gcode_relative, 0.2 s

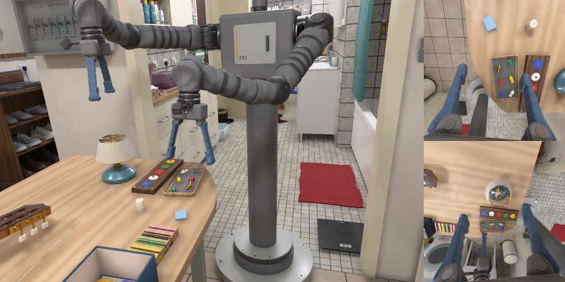R 644 -335 308, 0 0 -100, -91 -42 0, 124. L 640 -35 118, 14 0 -99, 0 -100 0, 124. Camera 1359 396 453, -85 -42 -32, -42 90 -6

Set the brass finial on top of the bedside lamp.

T2 G91 G1 X-1.8 Y-5.0 Z-12.5 A0.0 B0.0 C-0.5 S84.0
